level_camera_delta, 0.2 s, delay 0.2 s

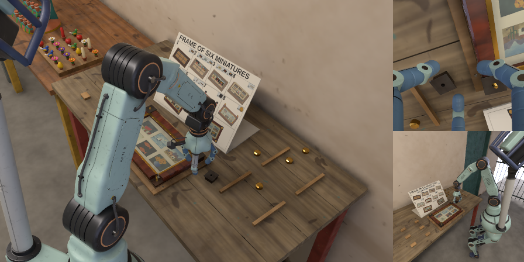R 15 1011 906, -1 100 0, 18 0 98, 56, tips 0 -36 147, 31 18 147, -31 18 147. Base. Camera 1075, 1 69 72, 100 -1 0

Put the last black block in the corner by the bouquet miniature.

R548505483500476499501t500500500i500500500m500501500
